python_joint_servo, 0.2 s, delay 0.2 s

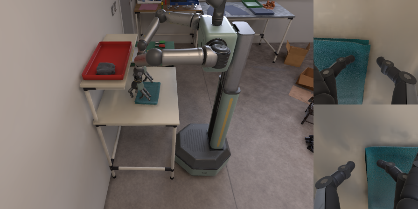R joints 96 26 -124 92 -55 -2 -22, 577 -167 49, 13 0 -99, -99 5 -13, 45, tips 0 -32 145, 23 100 131, 0 30 146, -23 102 129. L joints 95 10 -124 84 -56 -1 -18, 585 55 47, 16 1 -99, 99 -6 16, 44, tips 0 32 145, 23 -102 129, 0 -30 146, -23 -103 129. Torso joints 770. Base. Camera 366 1243 1039, 4 -74 -67, -100 -3 -2
right.servo_j([1.682, 0.455, -2.166, 1.598, -0.968, -0.037, -0.385])
right.gripper.move(0.045)
right.move_thumb(0.000, -0.032, 0.145)
right.move_index(0.023, 0.100, 0.131)
right.move_middle(0.000, 0.030, 0.146)
right.move_ring(-0.023, 0.102, 0.129)
left.servo_j([1.664, 0.172, -2.160, 1.463, -0.970, -0.012, -0.320])
left.gripper.move(0.044)
left.move_thumb(0.000, 0.032, 0.145)
left.move_index(0.023, -0.102, 0.129)
left.move_middle(0.000, -0.030, 0.146)
left.move_ring(-0.023, -0.103, 0.129)
torso.move(0.770)
base.move(0.000, 0.000, 0.000)

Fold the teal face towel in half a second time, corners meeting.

right.servo_j([1.733, 0.483, -2.145, 1.660, -1.000, -0.054, -0.360])
right.gripper.move(0.044)
right.move_index(0.023, 0.103, 0.129)
left.servo_j([1.717, 0.204, -2.136, 1.547, -0.993, -0.054, -0.283])
left.move_index(0.023, -0.103, 0.129)
